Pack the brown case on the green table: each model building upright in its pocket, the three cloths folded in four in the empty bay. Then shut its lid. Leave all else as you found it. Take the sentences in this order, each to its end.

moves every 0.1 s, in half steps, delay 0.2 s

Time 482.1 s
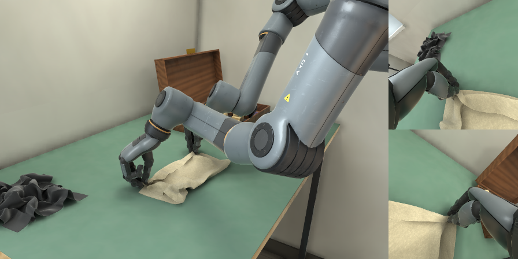C520 R500606491500600500439500579000t516539624i524551625m506549626r487540563e570498515 L465606440512599502598488517000t517463624i524451624m506451625r487460567e534549367

Lt500492499
R499500502r500501497 L500498500t501490497i500505498m500505497
R499492502 L498492499t502480492i499511496m500510494r500500497
R501484503r500501498e495486502 L498484499t504470486i499516493m500515491
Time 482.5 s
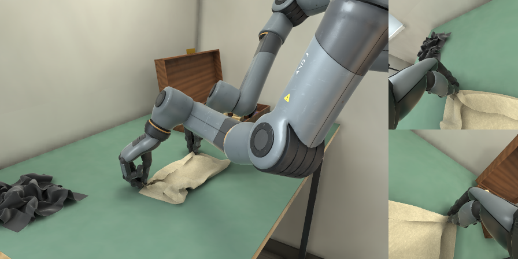C520 R500606491500600500439500579000t516539624i524551625m506549626r487540559e570498515 L465606440512599502598488517000t516461625i524450625m506450626r487460567e534549367

R501476503r500501499 L496476498t505470485i499517492m500515491r500500497
R498474504r500501499 L497474496r500500497
R498476504r500501499 L498476499r500500497
R501478503 L498480499r500500497
